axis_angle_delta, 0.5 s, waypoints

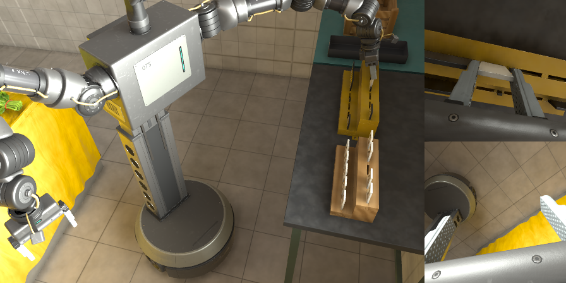R 319 -567 346, 0 0 -100, 0 -100 0, 110. L 541 735 168, 26 13 -96, 45 -89 0, 41. Base. Camera 965 -564 1154, -51 45 -74, 72 69 -8

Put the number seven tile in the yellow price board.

right position: 0.0 0.0 0.0
left position: 0.0 0.0 -1.4; rotation: 0.28 -0.90 -0.34 0.1; gripper: 3.1
base: 0.0 0.0 0.0
